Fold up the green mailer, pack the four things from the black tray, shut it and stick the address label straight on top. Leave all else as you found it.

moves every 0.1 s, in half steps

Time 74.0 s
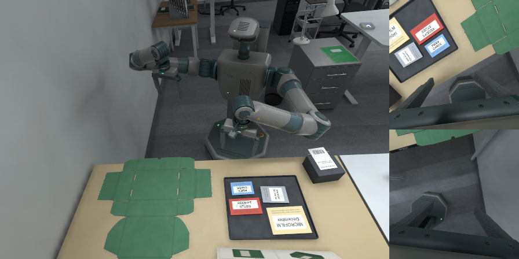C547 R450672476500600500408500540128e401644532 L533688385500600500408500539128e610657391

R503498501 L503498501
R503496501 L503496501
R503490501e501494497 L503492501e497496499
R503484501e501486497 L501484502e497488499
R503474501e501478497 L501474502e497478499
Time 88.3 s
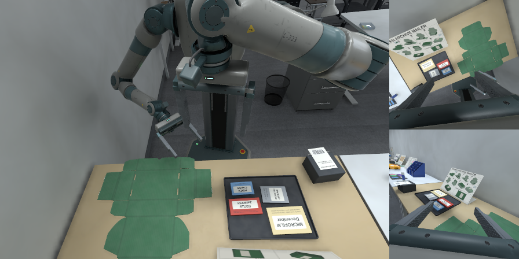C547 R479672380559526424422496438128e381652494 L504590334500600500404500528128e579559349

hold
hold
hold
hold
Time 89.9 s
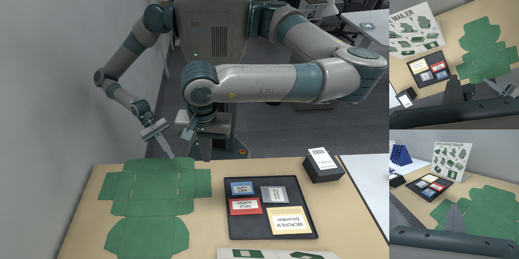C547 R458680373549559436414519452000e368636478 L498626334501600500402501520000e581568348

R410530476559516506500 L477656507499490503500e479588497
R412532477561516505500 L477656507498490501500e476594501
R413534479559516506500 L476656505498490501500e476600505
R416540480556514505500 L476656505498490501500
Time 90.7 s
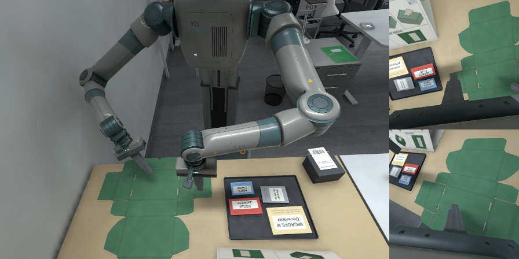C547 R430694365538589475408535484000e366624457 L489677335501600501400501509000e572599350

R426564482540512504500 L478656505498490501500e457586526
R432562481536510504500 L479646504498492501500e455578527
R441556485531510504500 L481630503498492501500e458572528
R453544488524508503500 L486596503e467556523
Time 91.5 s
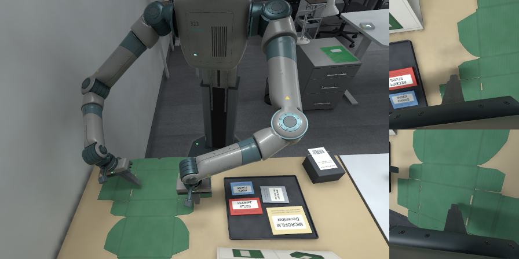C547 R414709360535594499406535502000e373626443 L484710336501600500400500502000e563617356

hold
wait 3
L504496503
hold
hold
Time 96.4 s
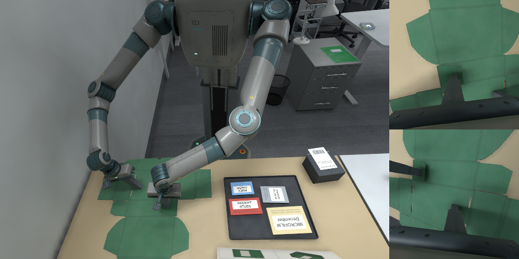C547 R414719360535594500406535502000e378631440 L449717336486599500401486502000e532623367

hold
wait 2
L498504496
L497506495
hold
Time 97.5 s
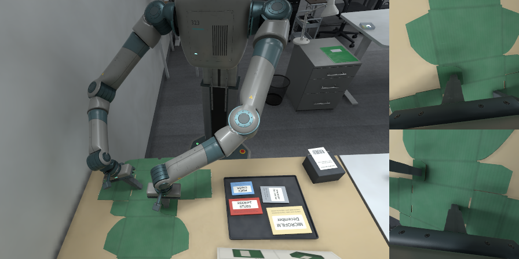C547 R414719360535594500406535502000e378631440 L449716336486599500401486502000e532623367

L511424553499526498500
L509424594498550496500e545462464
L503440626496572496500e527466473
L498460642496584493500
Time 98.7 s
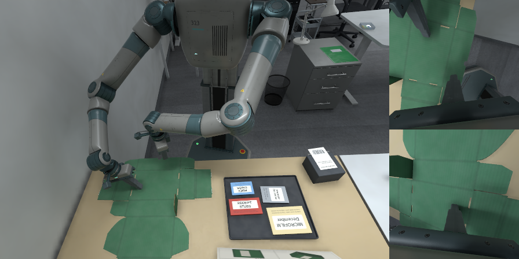C547 R414719360535594500406535502000e378631440 L444705394497600501471498596000e523615367

L492568587497564495500
L497570555498546496500
L499566530499526498500
L499556512
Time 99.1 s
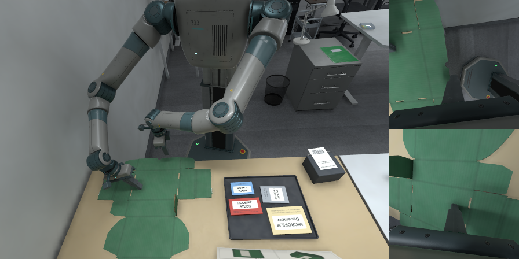C547 R414719360535594500406535502000e378631440 L443716406500600500501500600000e517620374

L502538504
hold
hold
hold
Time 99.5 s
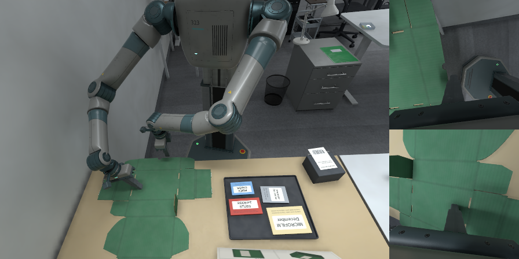C547 R414719360535594500406535502000e378631440 L443720406500600500503500600000e516623376

hold
R503538505 L499498498
R504538507 L499496498
R503538510 L500496496
R505538513 L500498491
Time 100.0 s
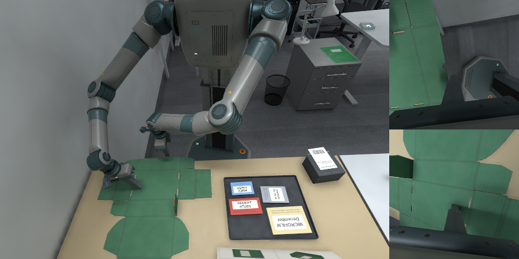C547 R414719360535594499406535502000e378631440 L443720406500600500503500600000e516623376

L501500484
R505538513 L500500478
L501498479
L500496487
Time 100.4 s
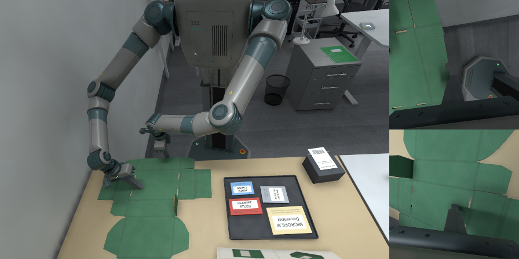C547 R414719360535594498406535501000e378631441 L443720404500600501503499600000e517623375

L500484487
L500472487
L500452478e500462478
L500436464
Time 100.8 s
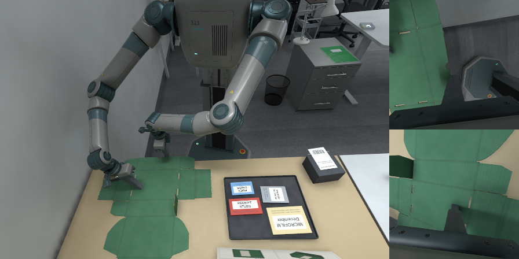C547 R414719360535594498406535501000e378631441 L443716404500600501503499600000e517621374

L499428449
L500430433
L498444416
L497462405
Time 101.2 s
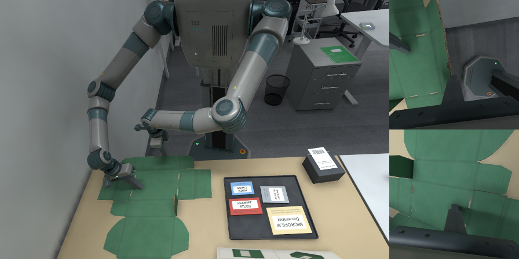C547 R414719360535594498406535501000e378631441 L443705396500600502503498600000e519613368

L497484401
L497506401
L498528407
L498546416
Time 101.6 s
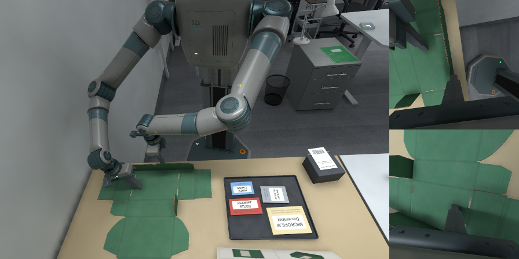C547 R414719360535594498406535501000e378631441 L442702382500600500503500600000e522610366

L498556429
L498552443e496522511
L499552458e489522514
L500550469
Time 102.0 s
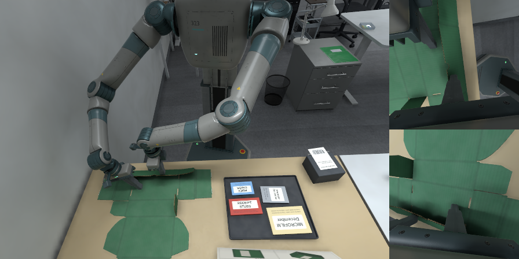C547 R414719360535594498406535501000e377631441 L442709373500600501503499600000e521613367

L501544475
hold
L500532482
hold
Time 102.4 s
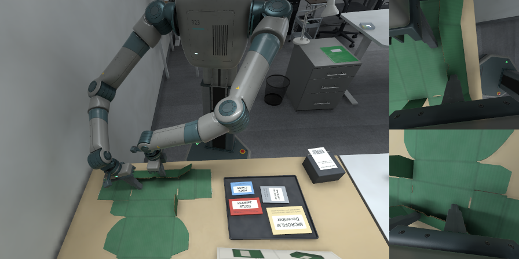C547 R414719360534594497406535501000e378631441 L442711371500600501503499600000e521614368

hold
L500522487
hold
hold
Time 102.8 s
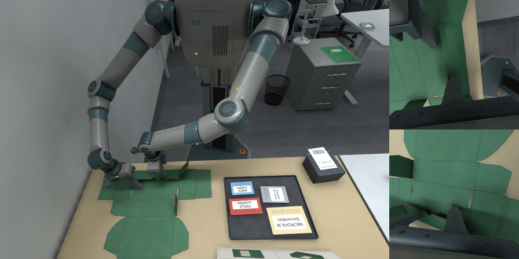C547 R414719360535594498406535501000e378631441 L442713371500600501503499600000e521615369

hold
hold
hold
hold
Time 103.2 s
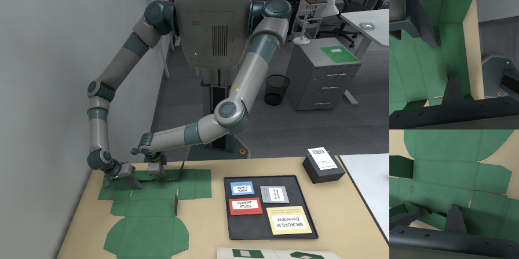C547 R414719360535594498406535501000e377631441 L442714370500600501503499600000e521615369

hold
hold
L500502496
L501478506
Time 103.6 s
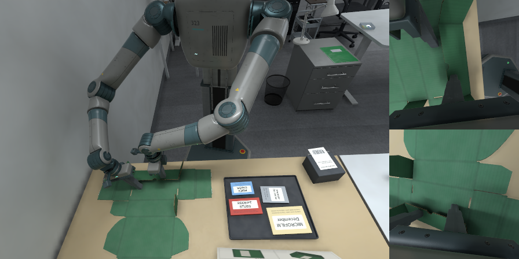C547 R414719360535594498406535501000e377631441 L442714370500600501503499600000e521615369

L502452521
L502434553
L505432580
L511454589494502501500e497474490
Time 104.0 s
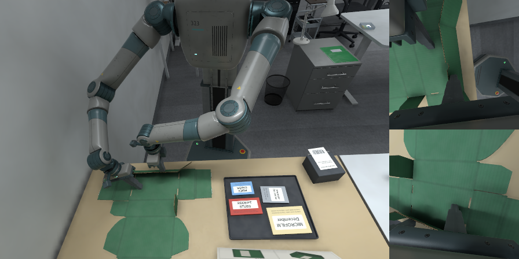C547 R414719360535594498406535501000e377631441 L442705377500600500503500600000e522611366

L518482585491500500500
L524504578487500500500
L530518572485500501500
L556536561479500499500
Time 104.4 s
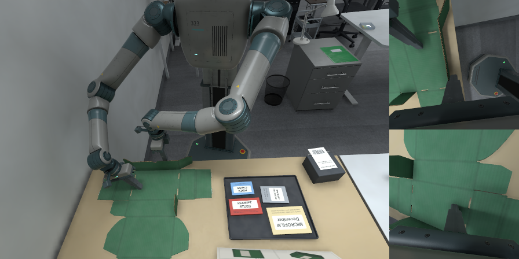C547 R414719360535594498406535501000e377631441 L445704390499600493503507600000e521610366

L583556550473500500500
L605566530466500499500
L611566511462500501500e529538503
L604546488471500501500e538522492
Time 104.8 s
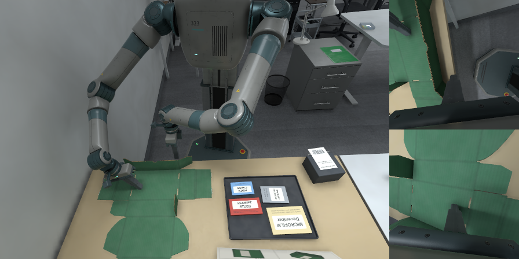C547 R414719360535594498406535501000e377631441 L460713396499597476503524597000e524616367

L592526469e555504477
L577510443495502503500e572486461
L560504427499504507500
L539500418506504512500
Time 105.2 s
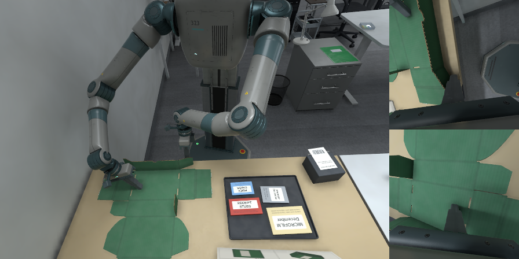C547 R414719360535594498406535501000e377631441 L473716389497595469503531595000e534615362

L518498417513506518500
L494496418522504518500
L474496421530504514500
L448494428534502505500
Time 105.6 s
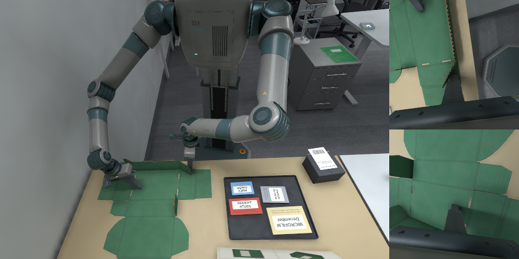C547 R414719360535594498406535501000e377631441 L474716376488597479503521598000e548611356

L427494440535500498500
L413496461532498493500e432484512
L408500482524498490500e412498525
L413506506514498493500e411510532
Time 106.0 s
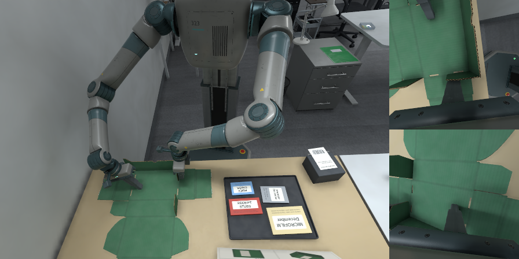C547 R414719360535594498406535501000e377631441 L462716369491600497503503600000e541608357

L420512527507500496500e420518536
L436512537
L453510540
L472508530
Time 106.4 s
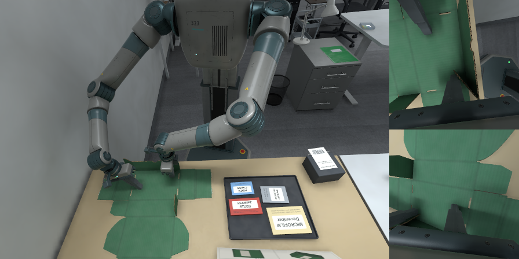C547 R414719360535594498406535501000e377631441 L451718373493600501503500600000e530610362

L486504516
hold
hold
hold
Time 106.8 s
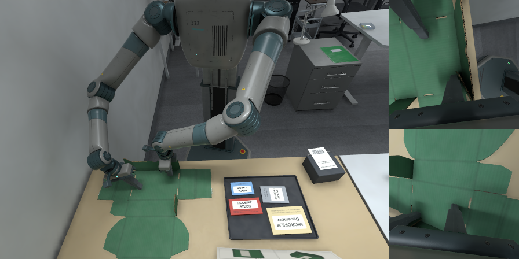C547 R414719360535594498406535501000e377631441 L449718375493600500503500600000e528611363

hold
hold
hold
L501498502
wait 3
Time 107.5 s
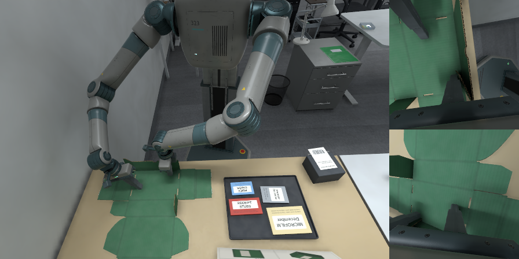C547 R414719360535594498406535501000e377631441 L449718376493600500503500600000e528611363

hold
L482500500
L464498500
L447498502
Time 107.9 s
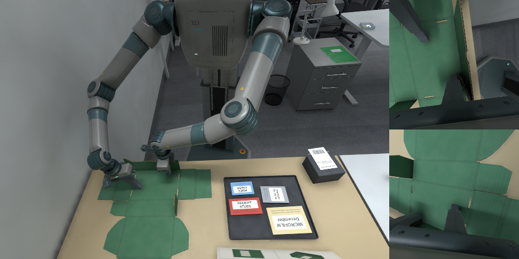C547 R414719360535594498406535501000e377631441 L446718376493600500503500600000e526611364

R503534514 L446496500500496500500
R502506513 L459494494504484503500
R495478507504500503500 L476490488508468507500
R458464483503500514500 L489486479514448511500e526506489
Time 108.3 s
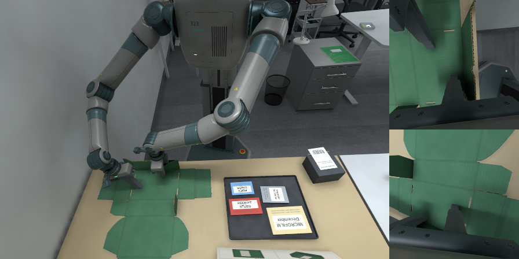C547 R413718360534594499406534502000e377631442 L439717374491600502493497600000e521613367

R418458449502500526500 L495480473519430515500e540506482
R384462422502500535500 L498476470522420516500
R368478412502500539500 L499480467522416518500
R365488409502502539500 L499486471524414517500
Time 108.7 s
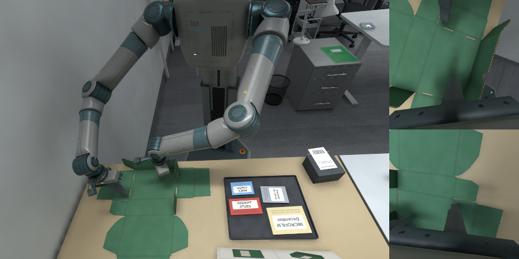C547 R395713349517598500402517502000e379624433 L439714370481598508452484586000e529614364

R372492415501502538500 L497492477524414517500
R400502434500502531500 L498496483524412517500e555530493
R431510456498500523500 L500500487522412518500e555530494
R462522479498500514500 L500500487522412518500e553534498
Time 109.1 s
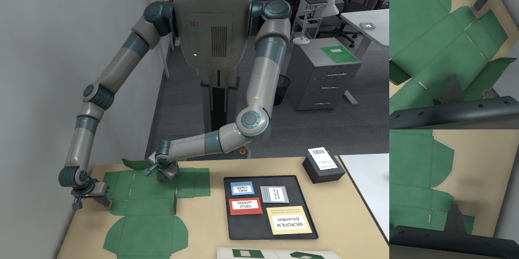C547 R380714338502600501400502503000e387620420 L438713366468594508420469551000e538618362

R483528493 L501502488524414517500e551540503
R495532498 L501502488522422516500e547542508
R498532501 L502504490519434515500e537540511
R501522502 L503514492512454510500
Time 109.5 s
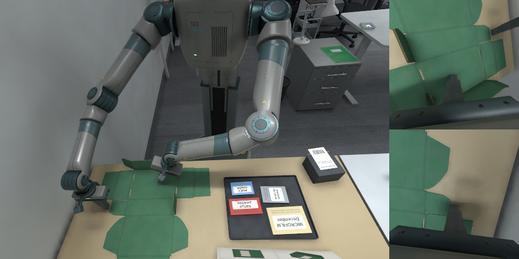C547 R378719337500600500400500503000e391622417 L438714364458591503410458510000e546624363

R504512503 L504524494
L503532496
L501536497501496502500
L502538499
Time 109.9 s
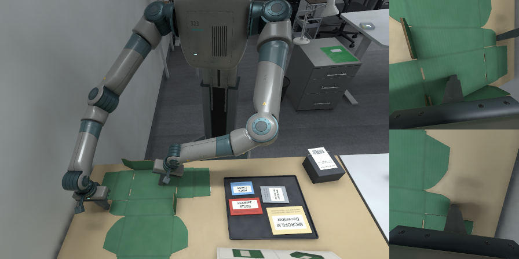C547 R378720337500600500400500503000e393622416 L438718364456590501410456503000e547628365

L503538501
L503538501
L504538500
hold
